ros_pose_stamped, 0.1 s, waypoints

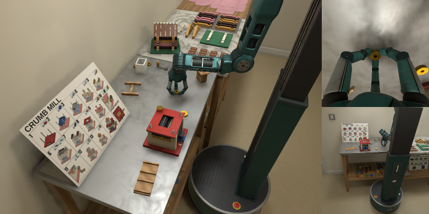R 396 24 877, 0 -1 -100, -43 90 0, 22, tips 0 -19 152, 17 10 152, -17 10 152. Base. Camera 94 964 1700, 28 -67 -69, -92 -38 0
pose: {position: {x: 0.3956, y: 0.0242, z: 0.8766}, orientation: {x: 0.218, y: -0.976, z: 0.002, w: 0.002}}
gripper: {position: 0.0220}
thumb: {thumb_x: 0.0000, thumb_y: -0.0193, thumb_z: 0.1524}
index: {index_x: 0.0168, index_y: 0.0097, index_z: 0.1522}
middle: {middle_x: -0.0166, middle_y: 0.0096, middle_z: 0.1525}
base: {forward: 0.0000, left: 0.0000, turn_left: 0.000}

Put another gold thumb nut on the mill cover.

pose: {position: {x: 0.3956, y: 0.0242, z: 0.8826}, orientation: {x: 0.218, y: -0.976, z: 0.002, w: -0.003}}
gripper: {position: 0.0070}
thumb: {thumb_x: 0.0000, thumb_y: -0.0132, thumb_z: 0.1499}
index: {index_x: 0.0108, index_y: 0.0063, index_z: 0.1490}
middle: {middle_x: -0.0092, middle_y: 0.0054, middle_z: 0.1490}
base: {forward: 0.0003, left: 0.0000, turn_left: 0.000}
